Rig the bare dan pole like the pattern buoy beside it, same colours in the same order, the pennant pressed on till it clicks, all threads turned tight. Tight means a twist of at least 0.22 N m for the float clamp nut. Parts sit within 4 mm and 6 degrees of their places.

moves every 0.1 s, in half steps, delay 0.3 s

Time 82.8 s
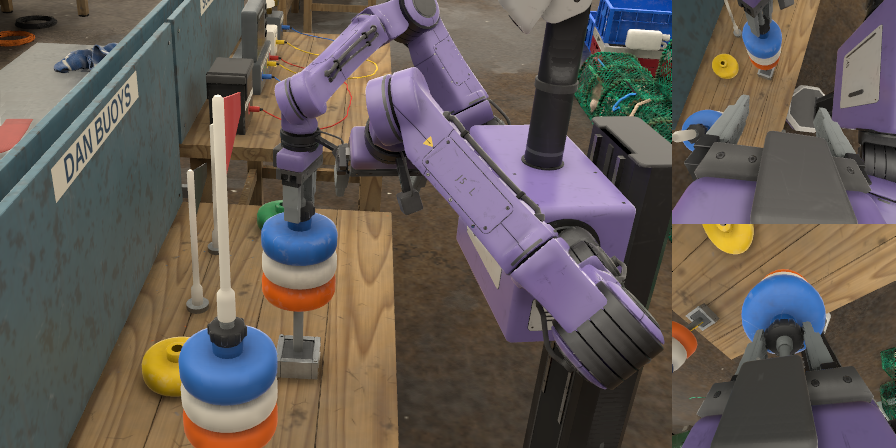C529 R490669565500600500555500584052e542590627 L520621499494578562600500509094e577623419

R500502500502546500500
hold
hold
hold
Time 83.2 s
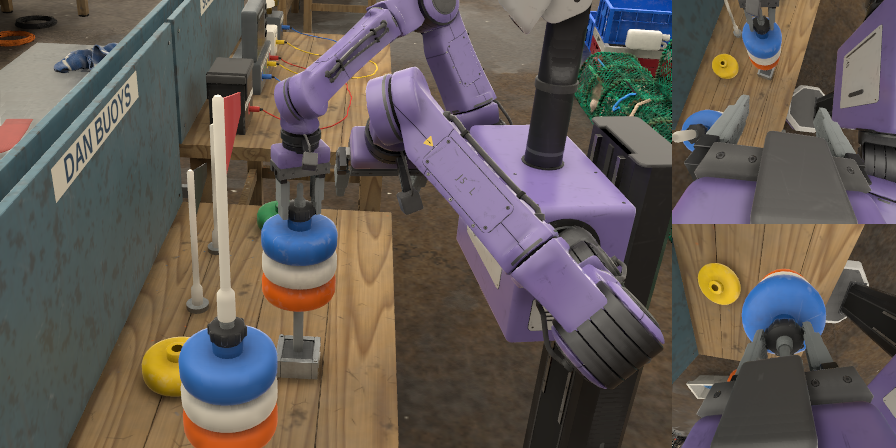C529 R490669565500600500595500531052e547585619 L520621499494578562600500509094e577623419

R500500500500504500540
R500500500500504500540
R500498500502502500540
R500496500
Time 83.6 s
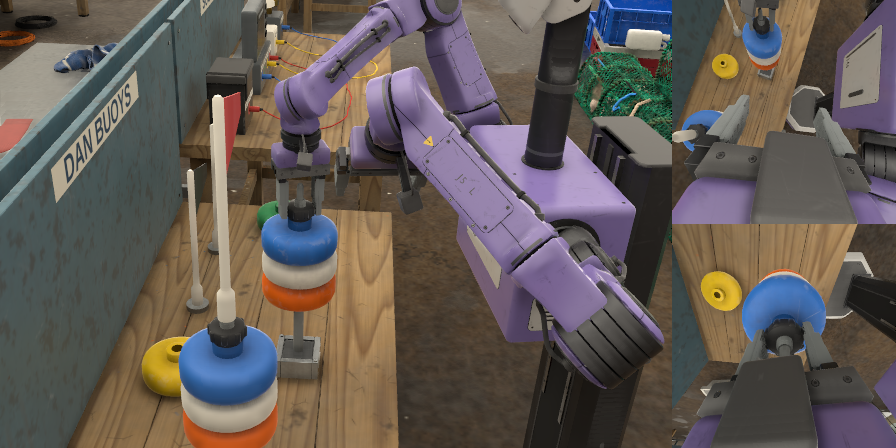C529 R490669565500600500596500529069e547585619 L520621499494578562600500509094e577623419

R500486500
R500472500
R498448502
R497432505500498500500e518494509
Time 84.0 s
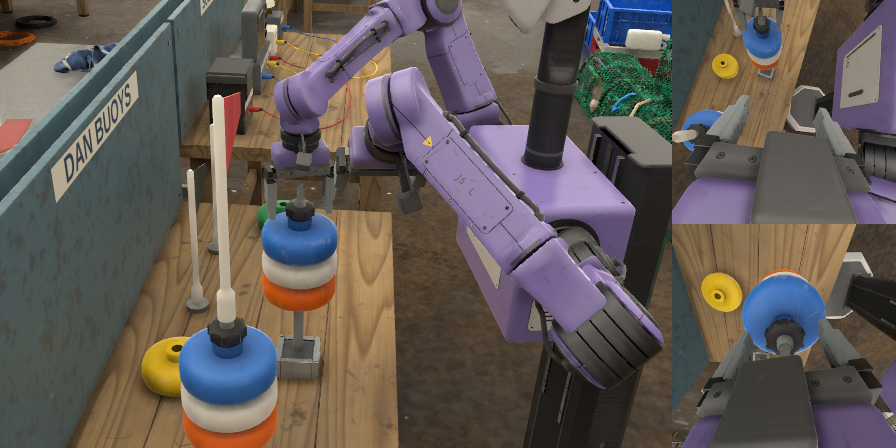C529 R490668565500600501596500529093e548585619 L520621499494578562600500509094e577623419

R491436516502492502500e513496512
R484458532507486503500e503500516
R472498554513476504500e492506520
R461532573518466507500e483514528
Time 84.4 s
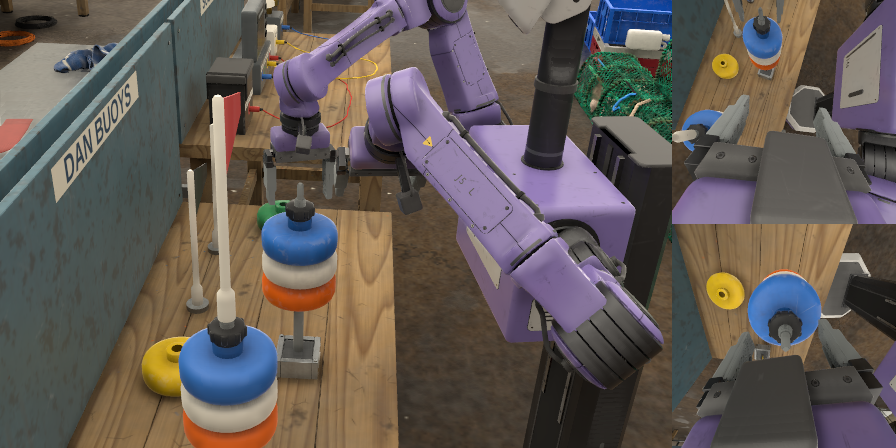C529 R489657566499600501595500531093e551584620 L520621499494578563600500509094e577623419

R452560587520458510500e477522537
R448570596521454512500e476526545
R447574600521452514500e478528551
R445576601522452516500e480532555
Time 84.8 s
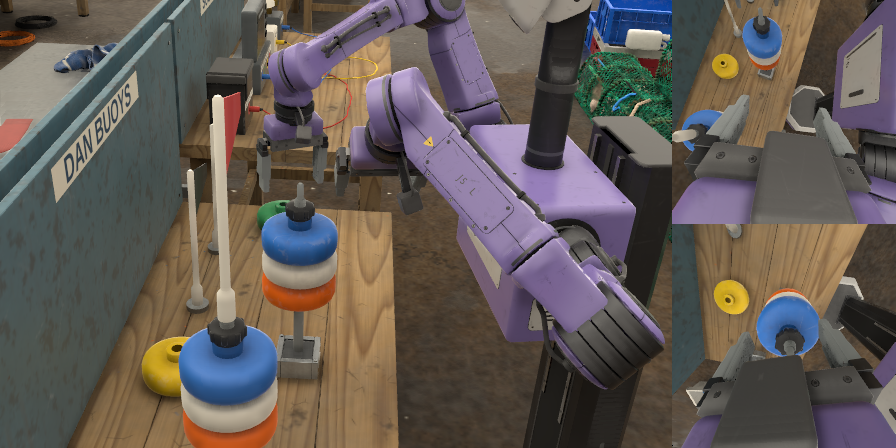C529 R482662579494599511587500550093e548586625 L520621499494578563600500509094e577623419

R442576599520452518500e483536558
R442576599518452521500e486540564
R442574599516452521500e489544569
R442574597514452522500e494552575
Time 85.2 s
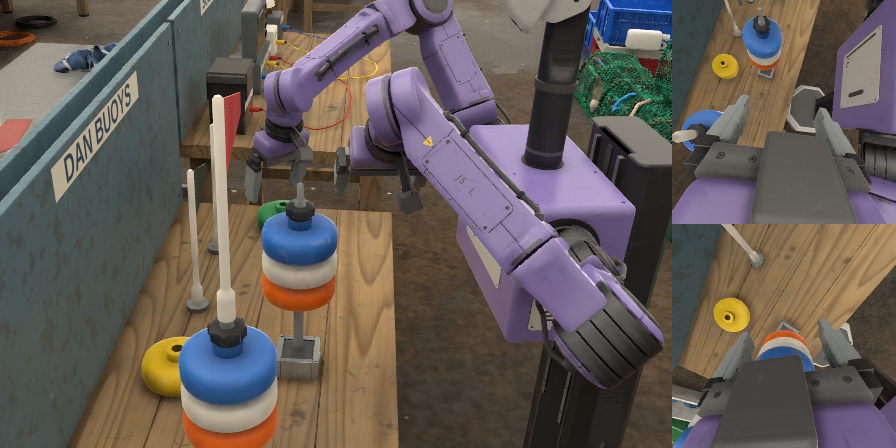C529 R473676597480596519569500573093e545591634 L520621499494578563600500509094e577623419

R441574595513452524500e499560578
R441574595513452524500e504570581
R443574593511450526500
R443574593509452527500
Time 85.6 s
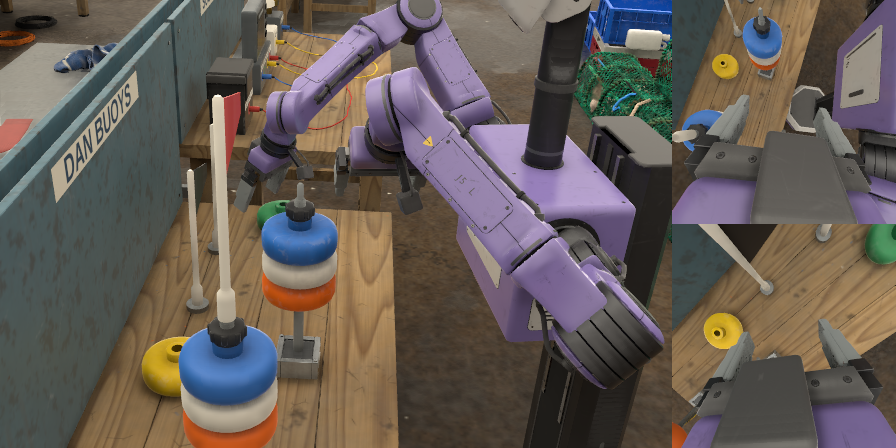C529 R462689614462591519545500589093e543600647 L520621499494578563600500509094e577623419

R443574593505454527500
R445576592505460526500e525600575
R449576594503468526500
R456578596503480528500
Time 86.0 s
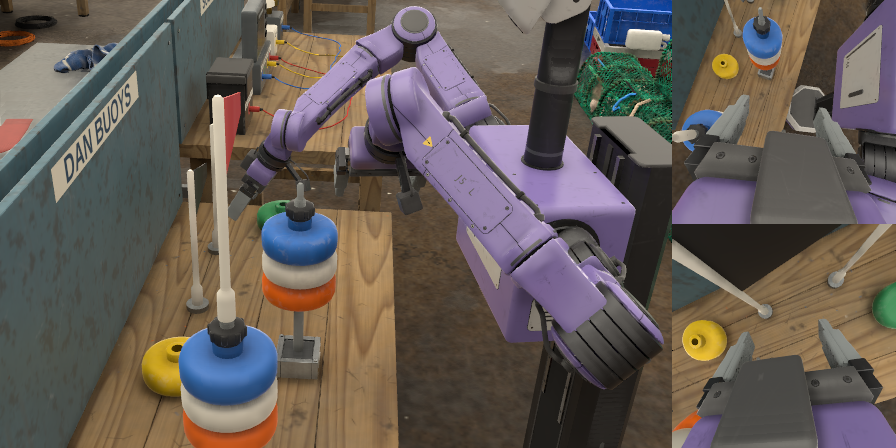C529 R452702630445583510517500598093e546614661 L520621499494578563600500509094e577623419

R467580600503500528500
R479582602503520526500
R493576597503544524500
R504568591504558522500
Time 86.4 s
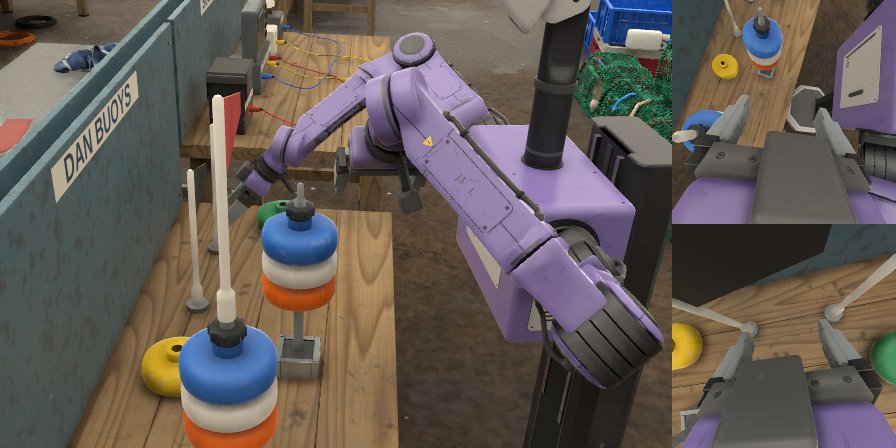C529 R445716647432573506508499600093e549631671 L520621499494578562600500509094e577623419

R509558578506560519500
R510546563505554515500
R507532546504540511500
R506520529502528508500
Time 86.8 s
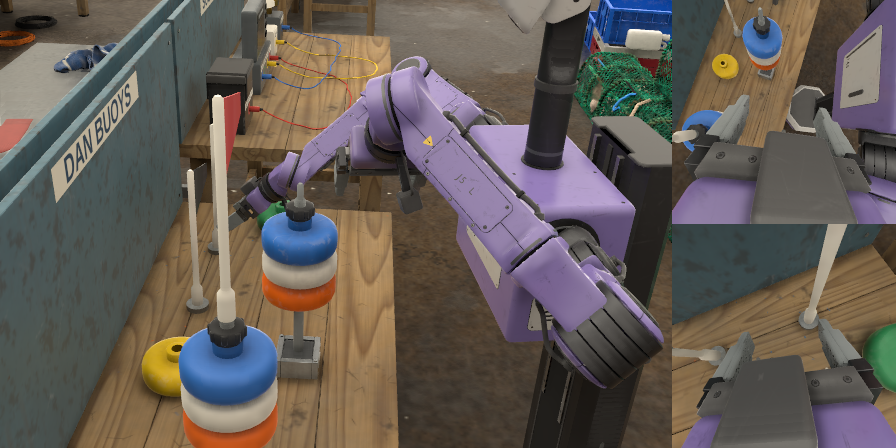C529 R446728662430565530539499592093e548643673 L520621499494578562600500509094e577623419

R503512516
R501504506
hold
hold
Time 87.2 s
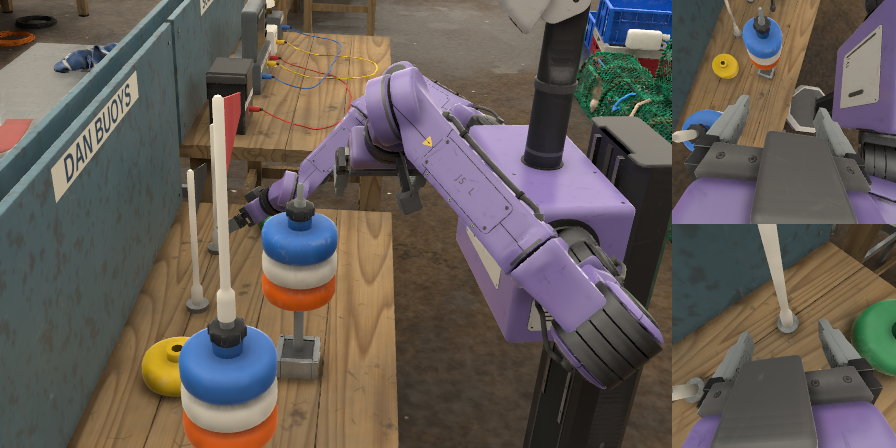C529 R447732668433561542553500585093e543644670 L520621499494578562600500509094e577623419

R489504506500500500460
R478512514500500500460
R460520526500500500460
R451526532
R449522532
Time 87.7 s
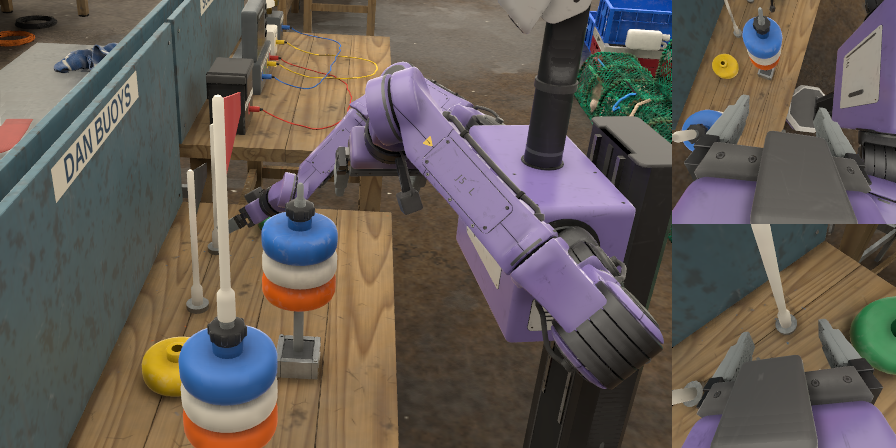C529 R446732668433561542553500585067e541644669 L520621499494578562600500509094e577623419

R455518529
R466510523
R473506518
R484502509
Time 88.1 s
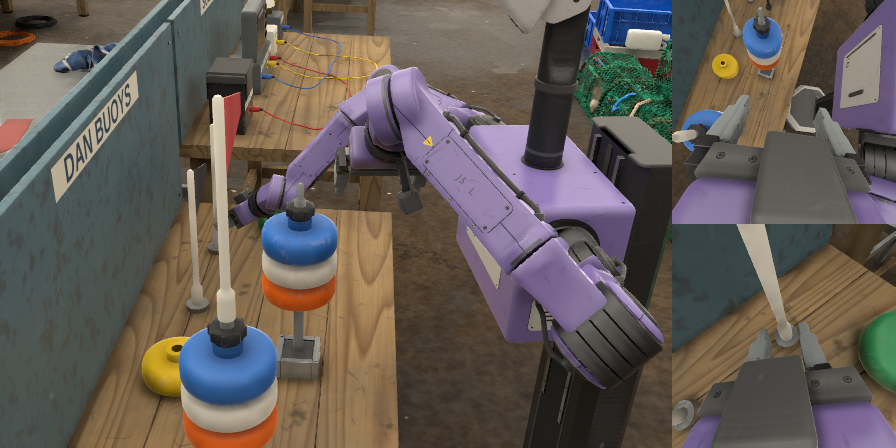C529 R437737674433561542553500585042e533645664 L519621499494578562600500509094e577623419

hold
hold
hold
R500500500500500500460
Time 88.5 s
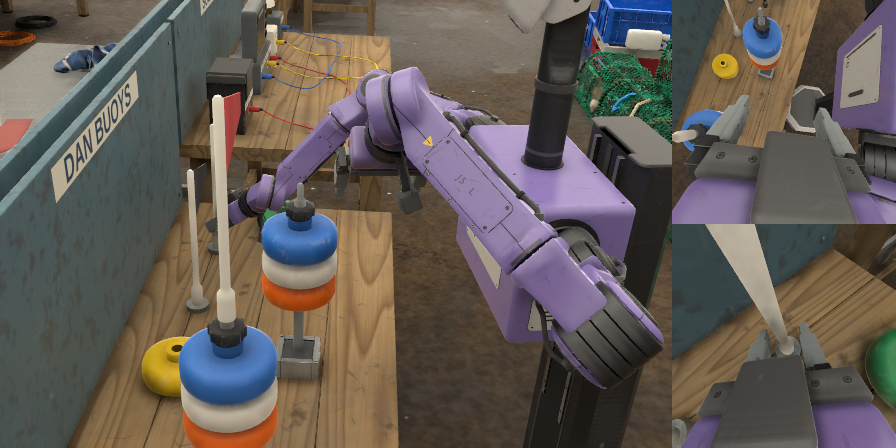C529 R433737676433561542553500585042e530646661 L520621499494578562600500509094e577623419

R500500500500500500460
R500500500500500500460
hold
hold
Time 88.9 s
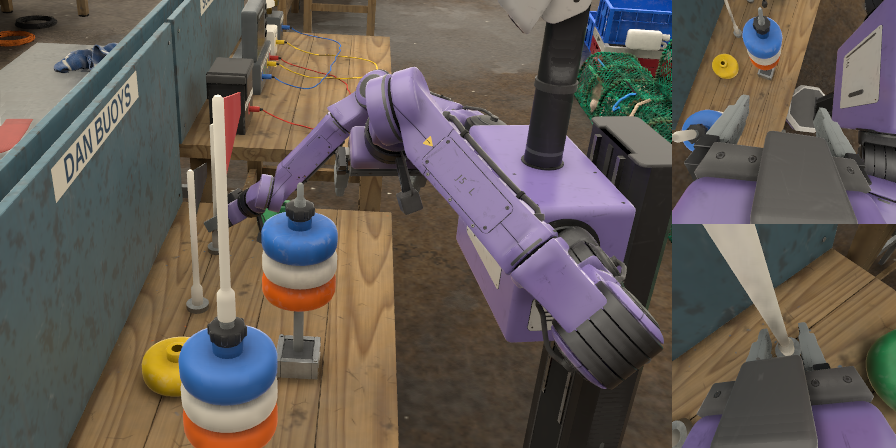C529 R433737676433561542553500585013e530646661 L520621499494578562600500509094e577623419

hold
R503486504
R503468504
R503442504
R502424502
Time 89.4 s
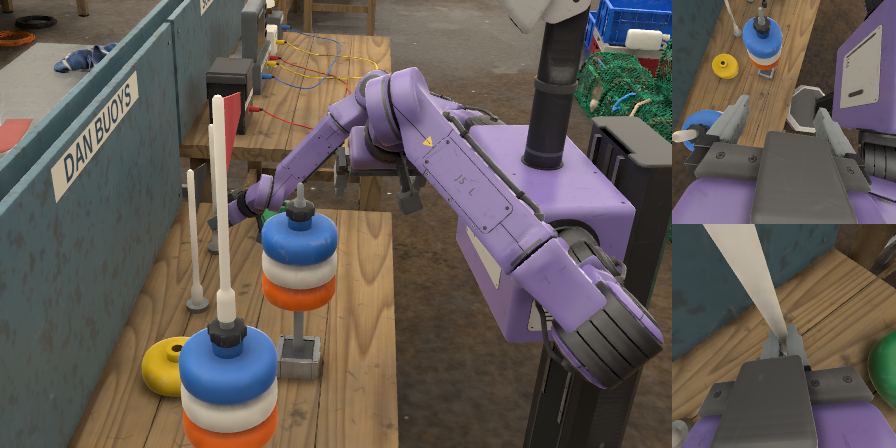C529 R433737676433561541553501585013e530646662 L519621499494578562600500509094e577623419

R503416504
R500418500
R500436500
R500454498
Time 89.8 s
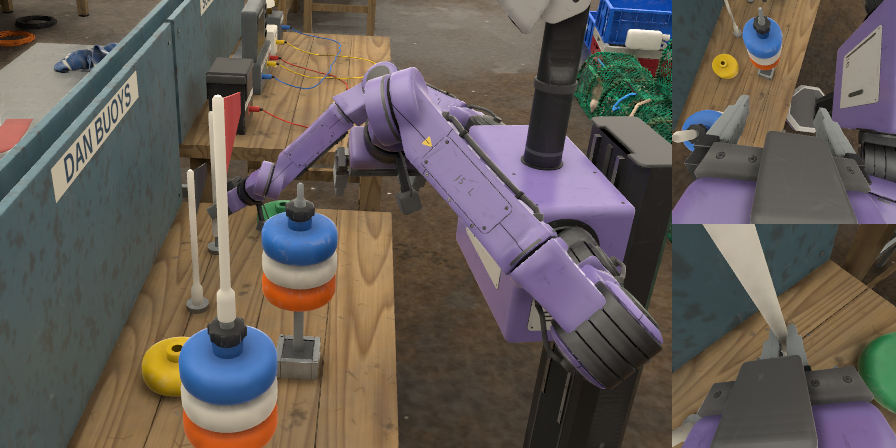C529 R433726677433561542553500585013e535640665 L520621499494578562600500509094e577623419

R500476500
hold
hold
hold
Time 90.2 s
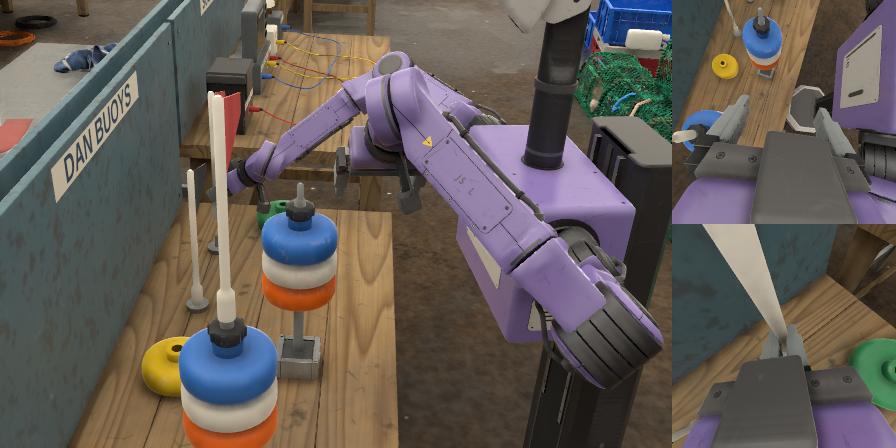C529 R433716676433561542553500585013e539637667 L520621499494578562600500509094e577623419

R508504490
R522508477
R543508451
R559502427
R567482407
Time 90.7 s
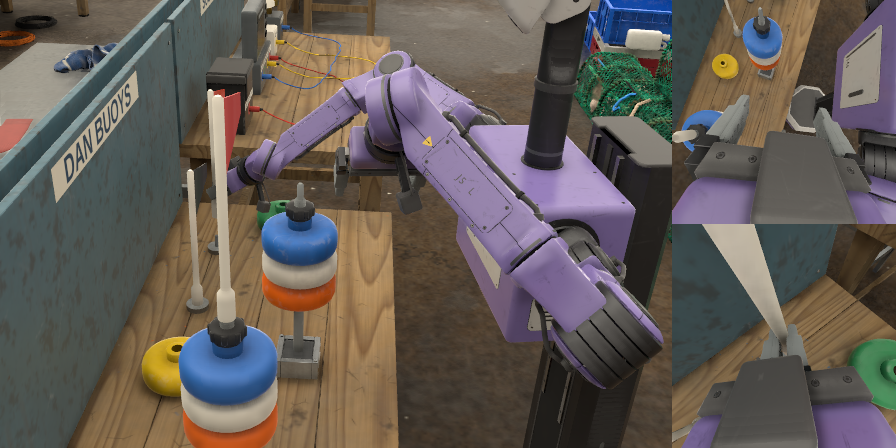C529 R434717675433561542553500585013e540637667 L519621499494578562600500509094e577623419

R567462397
R561440396
R553424400
R546412405
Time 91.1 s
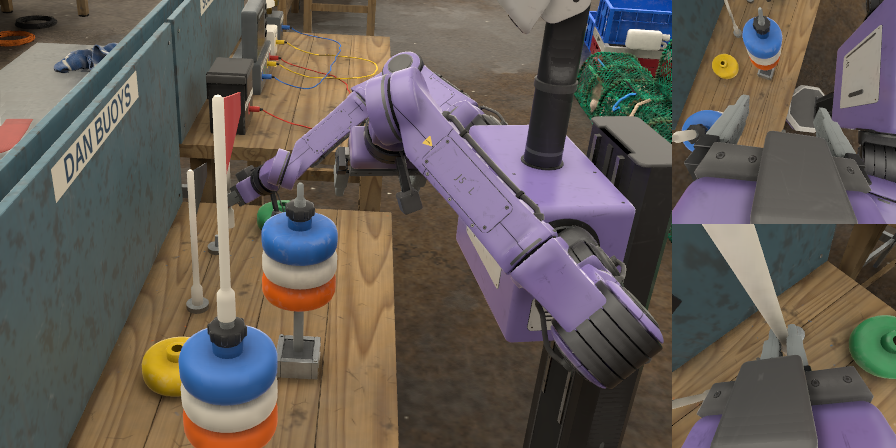C529 R446714658433561542553500585013e546638671 L520621499494578562600500509094e577623419

R543406408
R539402411
R539400411502502498500
R537398411
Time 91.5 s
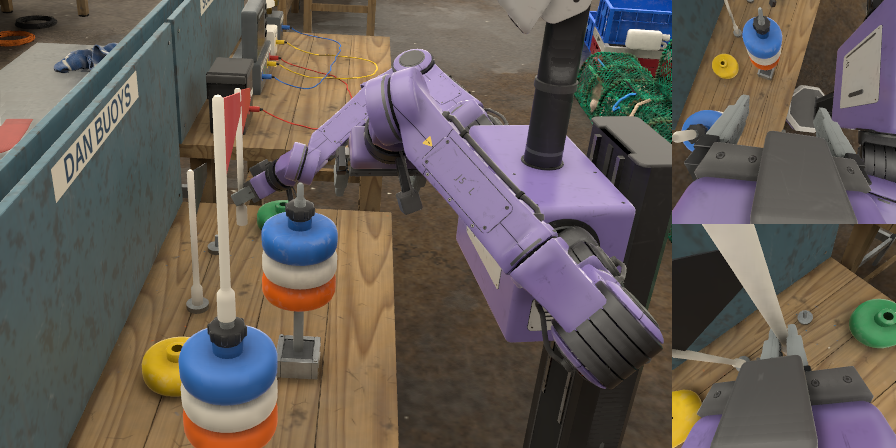C529 R455699641433561542553500585013e549636672 L520621499494578562600500509094e577623419

R537400409e481430467
R537400409
R539400411
R539398411
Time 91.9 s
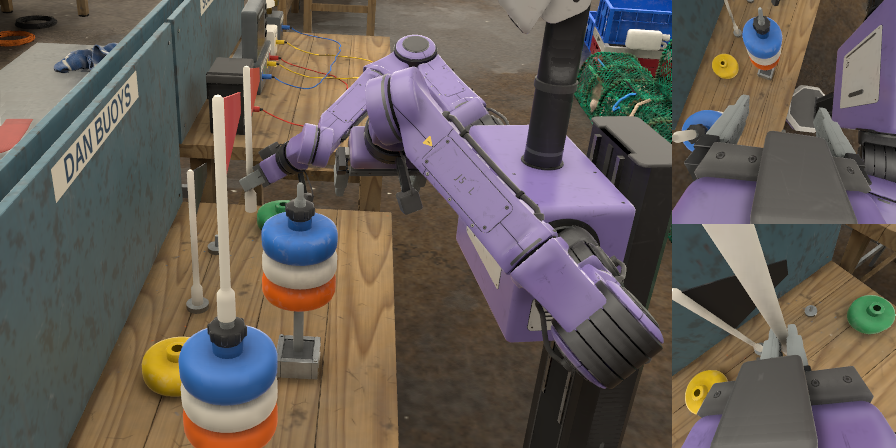C529 R461681626433561542553500585013e547625668 L520621499494578562600500509094e577623419

R539400411
R539400409e503416434
R539400409e507420431
R537400409e511428431
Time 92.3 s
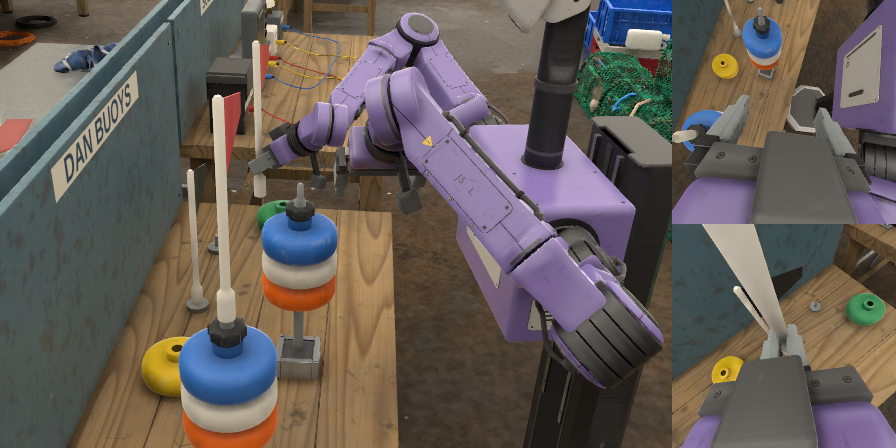C529 R467666612433561543554500584013e545611659 L520621499494578562600500509094e577623419

R537400409e505440434
R541406406e506446429
R546416401e509446423
R547436399e515444413
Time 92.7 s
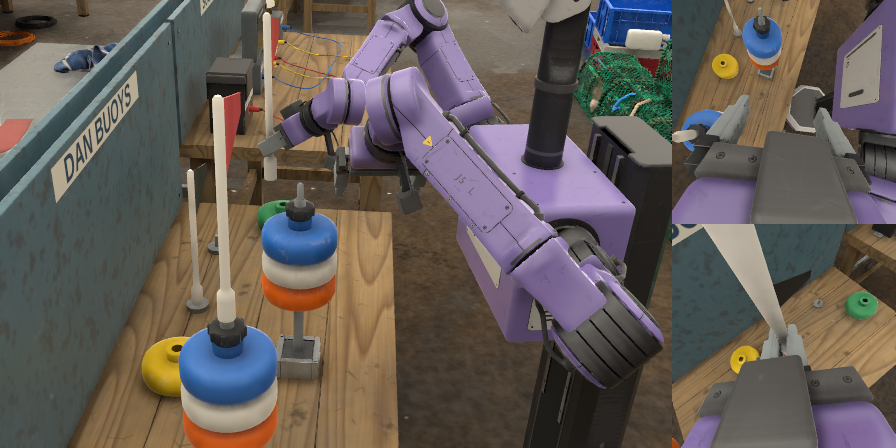C529 R475646594434561543554499584013e547598647 L520621499494578562600500509094e577623419

R547454399e517450411
R544474406e516460415
R541486418498502500500e513470424
R531496439
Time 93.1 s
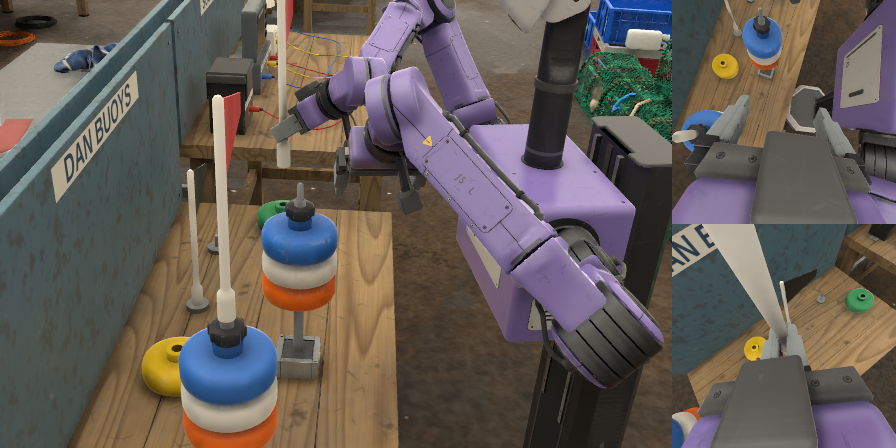C529 R482636579434561543554499584013e549588632 L520621499494578562600500509094e577623419

R520502459
R510508480
R505510493500498500500
R500508500
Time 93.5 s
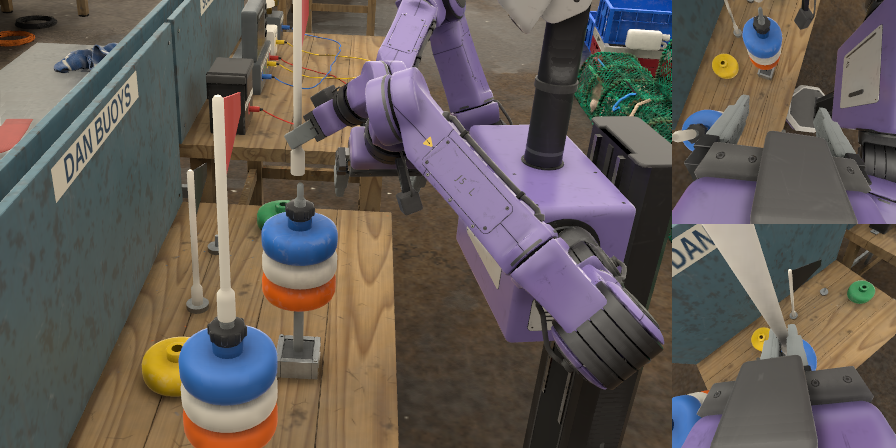C529 R488635566434561543555500584013e551584621 L520621499494578562600500509094e577623419

hold
R500502500
hold
hold
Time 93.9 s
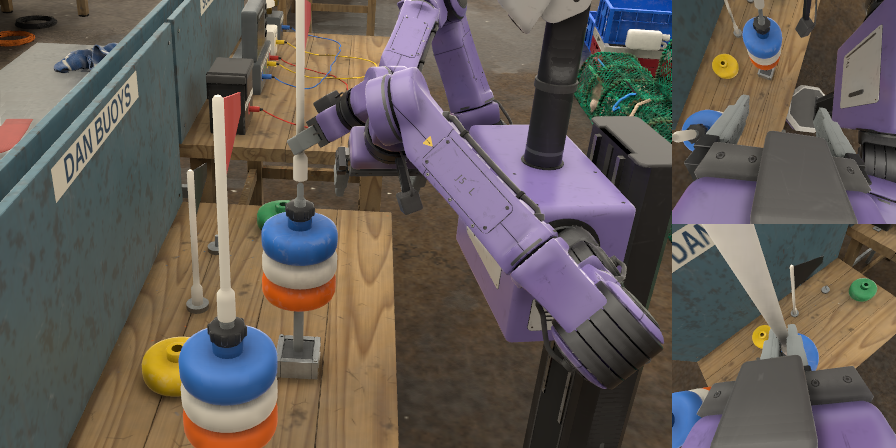C529 R488636566434561543554500584013e551584620 L520621499494578562600500509094e577623419

R500506502502500502500
R502514502503500504500
R502526502
R502534500e488504492
R500536500e485506495
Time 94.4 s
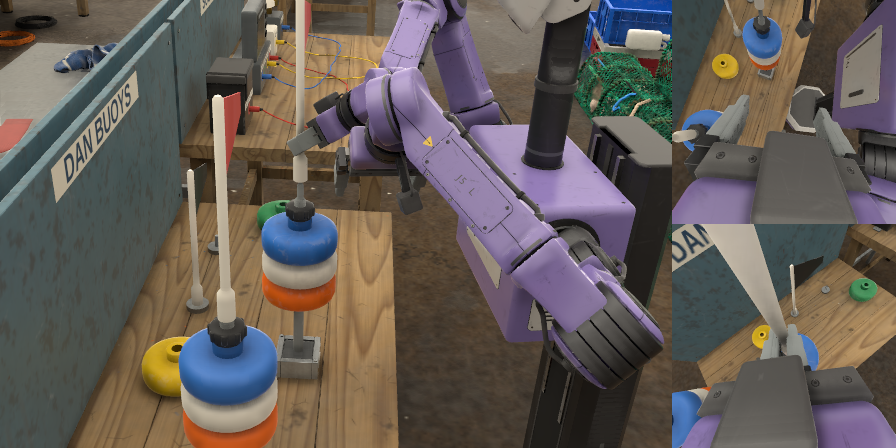C529 R488637566433561543554499584013e551584619 L520621499494578562600500509094e577623419

R500534500e485506495
R500528500
R500522500
R500512500
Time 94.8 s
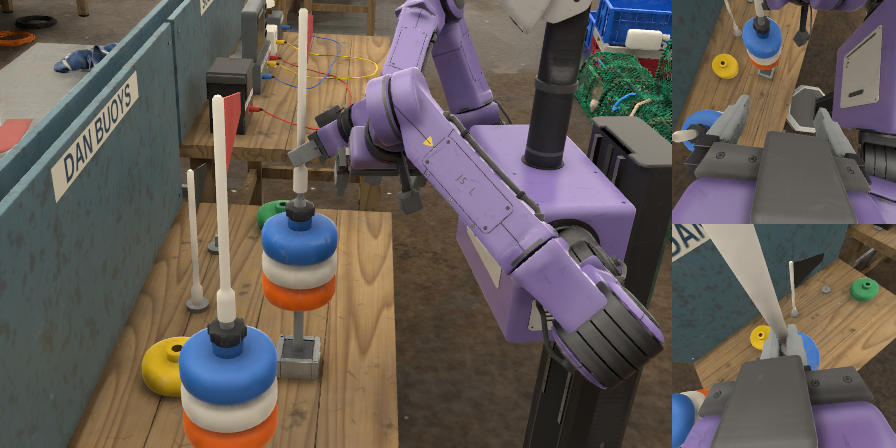C529 R488643566433560544554499584013e549584618 L520621499494578562600500509094e577623419

hold
hold
hold
R500508500
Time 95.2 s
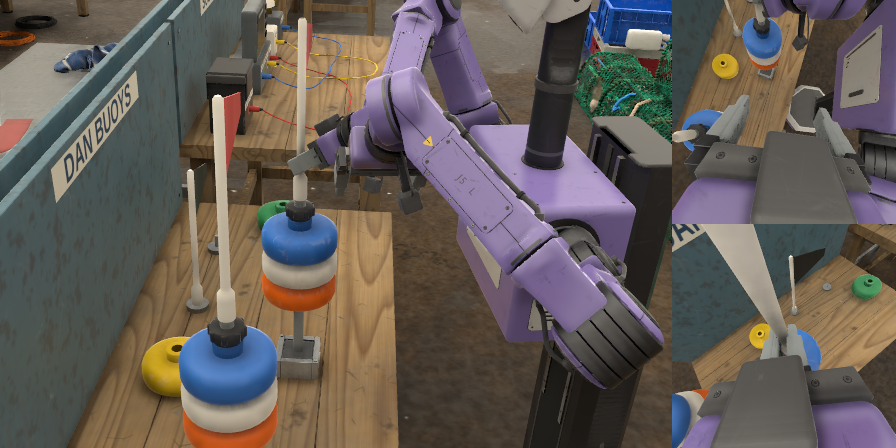C529 R488645566433560543554500584013e548584618 L520621499494578562600500509094e577623419

R500514500
R500520500
R498524500
R498524500
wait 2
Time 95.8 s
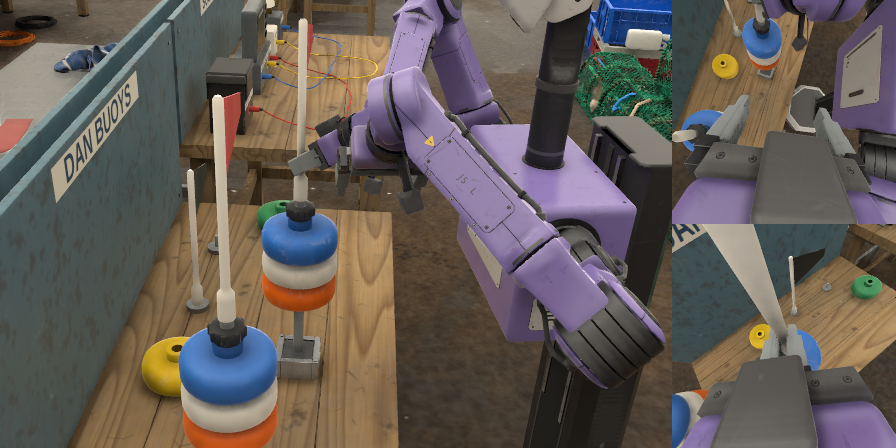C529 R489646566432559544554500584013e548584617 L520621499494578562600500509094e577623419

hold
R498516500
R498508500
R498502500
R498496500e495502507
R500494500
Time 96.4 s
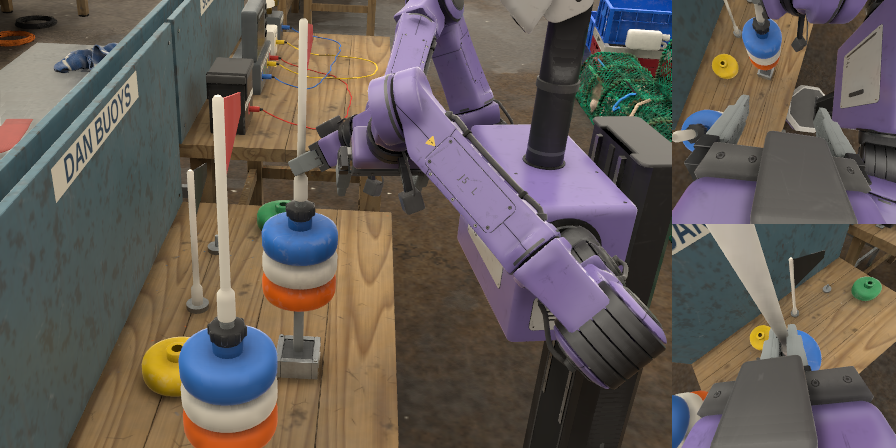C529 R489646566432558544554500584013e549584617 L520621499494578562600500509094e577623419

hold
hold
hold
hold
